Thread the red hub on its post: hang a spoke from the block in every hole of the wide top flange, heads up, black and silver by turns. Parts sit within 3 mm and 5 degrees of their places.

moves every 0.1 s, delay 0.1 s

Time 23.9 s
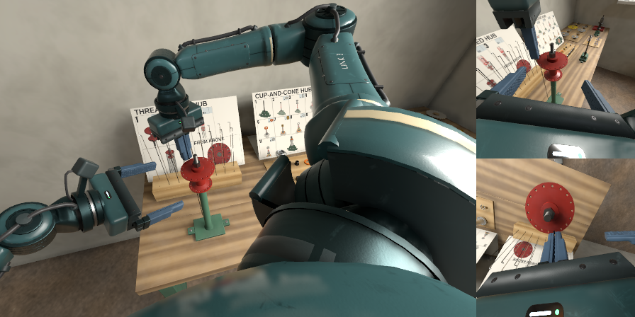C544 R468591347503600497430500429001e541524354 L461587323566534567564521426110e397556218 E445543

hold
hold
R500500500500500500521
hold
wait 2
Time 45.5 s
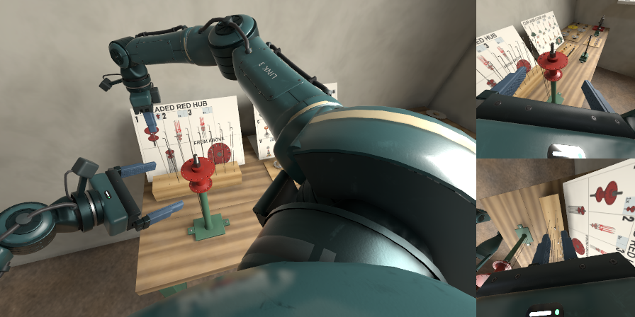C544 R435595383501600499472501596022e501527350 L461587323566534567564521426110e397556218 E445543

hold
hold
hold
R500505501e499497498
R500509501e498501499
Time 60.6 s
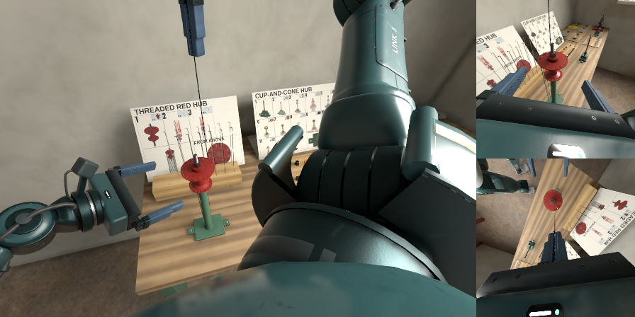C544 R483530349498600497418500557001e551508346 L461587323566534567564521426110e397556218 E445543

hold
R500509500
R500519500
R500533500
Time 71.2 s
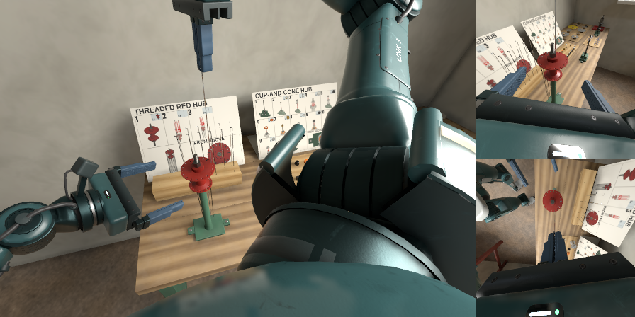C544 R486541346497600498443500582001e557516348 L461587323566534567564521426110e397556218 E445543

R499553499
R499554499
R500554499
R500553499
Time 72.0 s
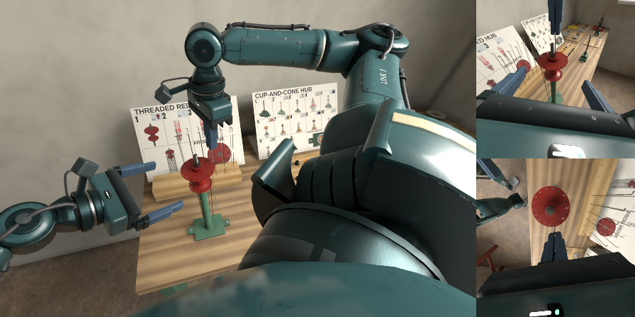C544 R486585345497600498443500582001e562533349 L461587323566534567564521426110e397556218 E445543

R500518500
R500508500
hold
R500500500
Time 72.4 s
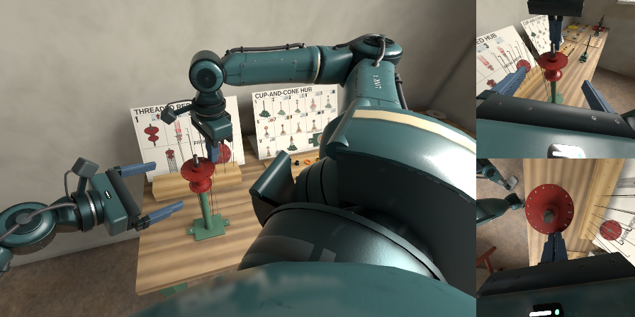C544 R486591345497600498443500582001e562535349 L461587323566534567564521426110e397556218 E445543

hold
hold
R500500500500500500521
hold
hold
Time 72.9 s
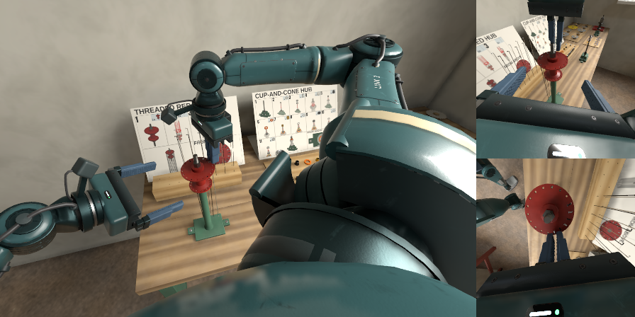C544 R486592345497600498443500582011e562535349 L461587323566534567564521426110e397556218 E445543

hold
hold
hold
R500495500
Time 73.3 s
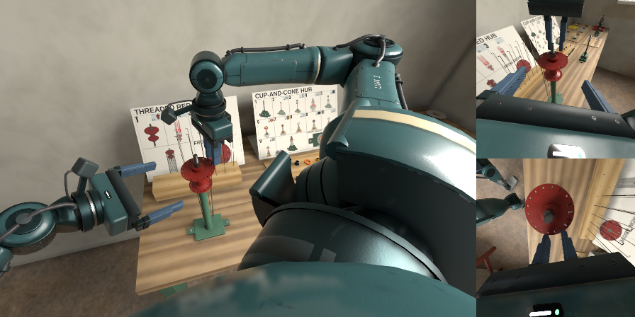C544 R486592345497600498443500582022e562535349 L461587323566534567564521426110e397556218 E445543

R500486500
R499475501
R496466504
R488470513500502500500
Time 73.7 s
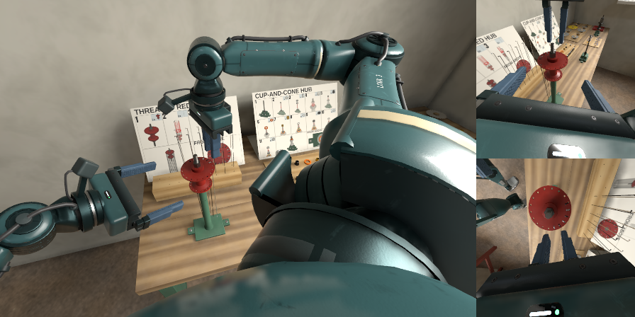C544 R485584345497600498443500582022e562534349 L461587323566534567564521426110e397556218 E445543

R475484527501506499500
R465498540501509499500e463478509
R458507548500511499500e456480509
R456512550501512499500e450486508
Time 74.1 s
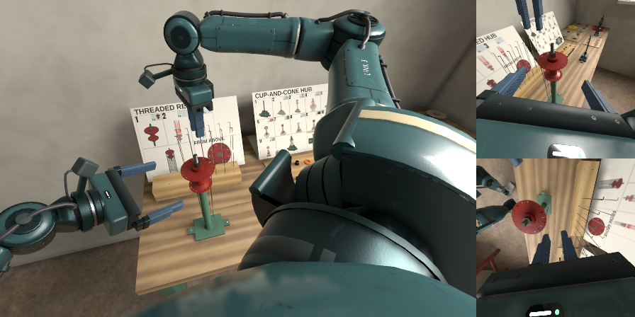C544 R474578358498600499451500587022e552526352 L461587323566534567564521426110e397556218 E445543

R457517548501512499500e446492506
R464523541501512500500e453498503
R476531529501511500500
R487532516502508500500
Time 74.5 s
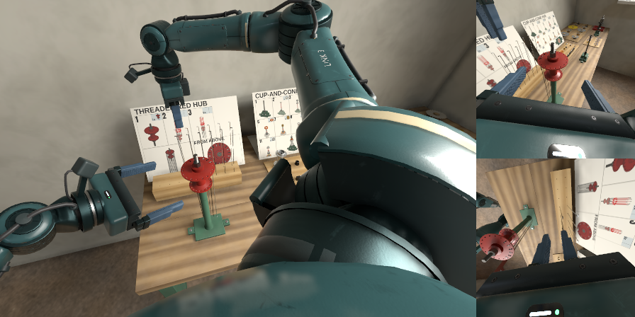C544 R458586377500600499467501594022e531522354 L461587323566534567564521426110e397556218 E445543

R495525507501505500500
R499515502
R500507501
R500502500501500500500
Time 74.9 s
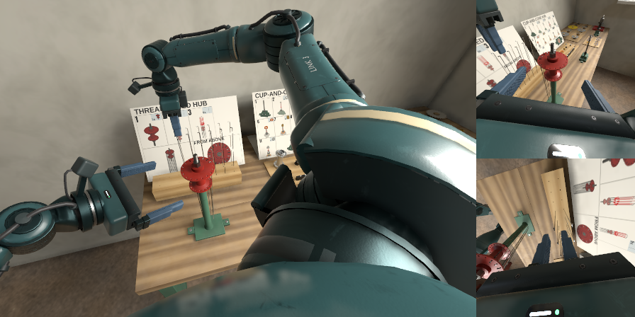C544 R455595379500600500473500596022e524526355 L461587323566534567564521426110e397556218 E445543

hold
hold
hold
hold
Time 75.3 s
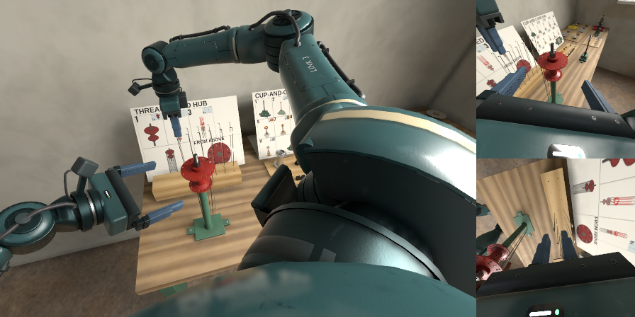C544 R455595379500600500473500596022e524526355 L461587323566534567564521426110e397556218 E445543

R500505500
R500509500
R500509500
R500506500
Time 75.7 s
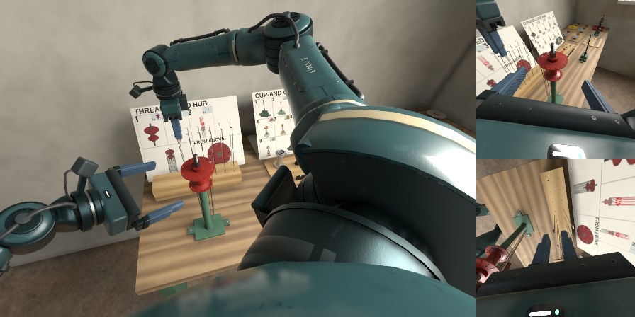C544 R455598379500600500473500596022e524527355 L461587323566534567564521426110e397556218 E445543

hold
R500501500
hold
hold
R500500500500500500478
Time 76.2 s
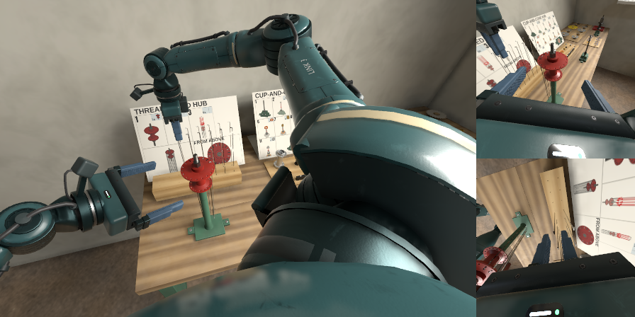C544 R455599379500600500473500596022e524527355 L461587323566534567564521426110e397556218 E445543

hold
hold
hold
R500499500
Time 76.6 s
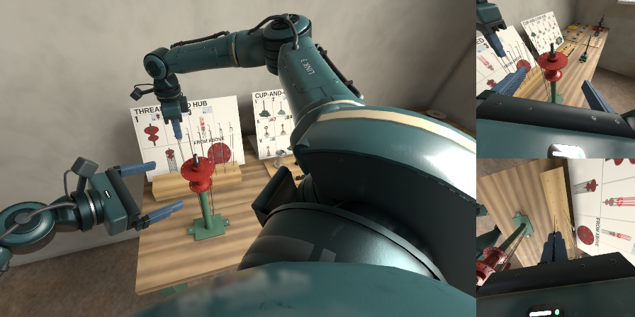C544 R455599379500600500473500596001e524527355 L461587323566534567564521426110e397556218 E445543

R500491500
R500479500
R500462499e503484497
R501447498e504479496
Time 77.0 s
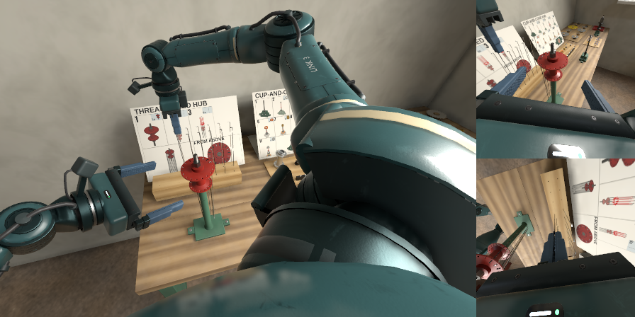C544 R455593379500600500473500596001e525526355 L461587323566534567564521426110e397556218 E445543

R505439493e509478495
R511436488e514478494
R518438481
R522439477499501501500
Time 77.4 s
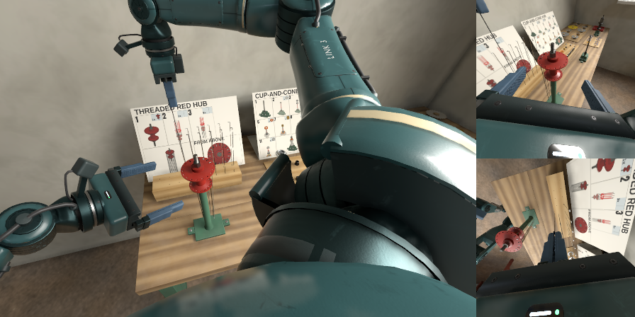C544 R458567376500600501473499596001e529517353 L461587323566534567564521426110e397556218 E445543

R523440475
R523441475e518482491
R524441474500500500500
R526443472
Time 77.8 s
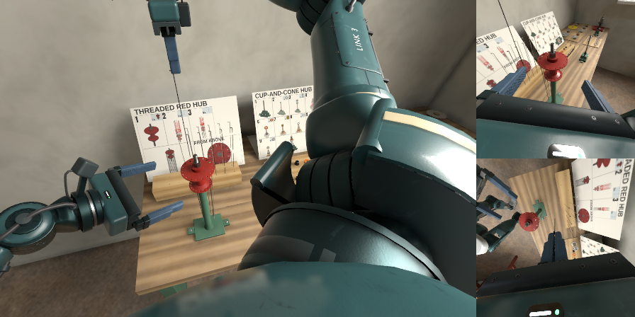C544 R468541365498600500474499597001e538510350 L461587323566534567564521426110e397556218 E445543

R530456466499500501500
R535471461e529492490
R535486461499501500500e533495489
R529498466e529500491
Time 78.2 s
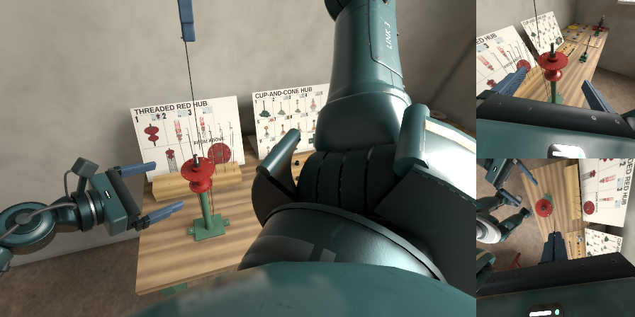C544 R481524350496600500474499597001e547506346 L461587323566534567564521426110e397556218 E445543

R518508478e519506496
R508512490499500500500e511508500
R503509496
hold
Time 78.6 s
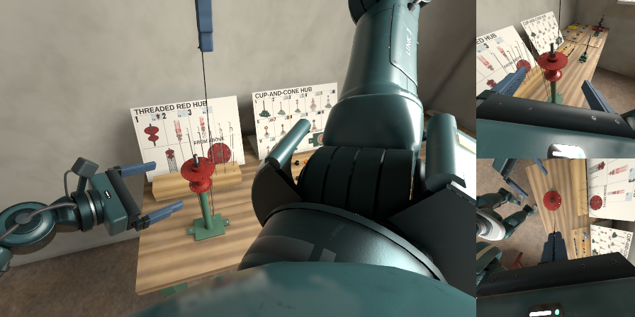C544 R488527342496600500474500597001e556507344 L461587323566534567564521426110e397556218 E445543

hold
hold
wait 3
R500501500
R501503499
